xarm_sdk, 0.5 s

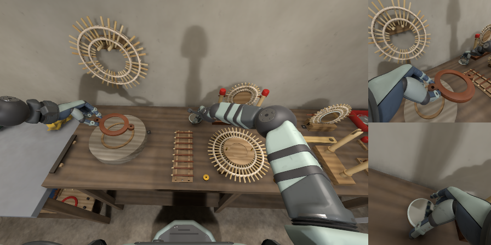R 689 -67 24, 16 41 -90, 94 -34 1, 60, tips 12 -11 103, 13 87 104, 5 37 62, -8 34 55. L 463 303 261, -2 -57 -82, -100 3 1, 8, tips 13 -23 104, 13 -51 106, 6 -37 56, -9 -35 50. Base. Head 0 50. Camera 132 2 648, 64 0 -77, 0 -100 0
right.set_servo_cartesian([689.1, -67.2, 23.7, 179.2, -25.9, 70.4])
right.set_gripper_position(633)
right.move_thumb(12.5, -10.6, 102.8)
right.move_index(12.9, 87.4, 104.4)
right.move_middle(5.1, 36.7, 62.3)
right.move_ring(-8.1, 33.6, 55.1)
left.set_servo_cartesian([462.9, 302.5, 260.6, 179.4, -34.6, -91.4])
left.set_gripper_position(89)
left.move_thumb(13.2, -22.8, 104.0)
left.move_index(12.9, -51.1, 105.5)
left.move_middle(5.8, -36.7, 56.2)
left.move_ring(-8.8, -34.6, 50.0)
base.move(0.0, 0.0, 0.0)
head.move(0.0, 50.4)

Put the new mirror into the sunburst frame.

right.set_servo_cartesian([688.7, -67.3, 14.5, 179.2, -25.9, 70.4])
right.set_gripper_position(611)
right.move_thumb(12.5, -7.6, 104.8)
right.move_index(12.9, 85.4, 105.4)
right.move_middle(5.2, 36.2, 62.7)
right.move_ring(-8.2, 34.0, 54.9)
left.set_servo_cartesian([462.6, 302.7, 260.8, 179.4, -34.6, -91.4])
left.set_gripper_position(0)
left.move_thumb(13.4, -28.2, 102.7)
left.move_index(14.2, -45.3, 104.3)
left.move_middle(5.8, -36.7, 55.5)
left.move_ring(-8.8, -35.1, 49.6)
